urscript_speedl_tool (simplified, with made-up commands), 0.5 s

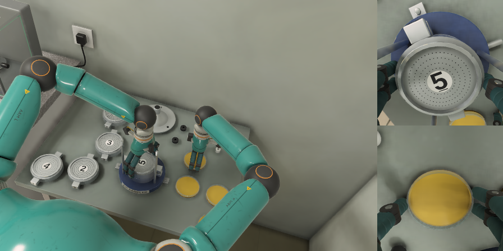R 147 981 717, -1 100 0, -16 0 -99, 80, tips 0 -50 146, 12 47 147, -12 48 147. L -48 931 646, -1 100 0, 65 0 76, 101, tips 0 59 145, 12 -59 147, -12 -59 147. Base. Camera 999, 9 74 67, 99 -12 0

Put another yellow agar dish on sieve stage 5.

right: speedl(in_tool([0.000, 0.000, 0.000, 0.00, 0.00, 0.00]), a=5)
right: rq_move(125)
right: set_thumb([0.000, 0.011, -0.001])
right: set_index([0.000, -0.010, 0.000])
right: set_middle([0.000, -0.010, 0.000])
left: speedl(in_tool([0.000, 0.000, 0.000, 0.00, 0.00, 0.00]), a=5)
left: rq_move(23)
left: set_thumb([0.000, 0.017, 0.000])
left: set_index([0.000, -0.011, 0.000])
left: set_middle([0.000, -0.011, 0.000])
set_base([0.000, 0.000, 0.000])
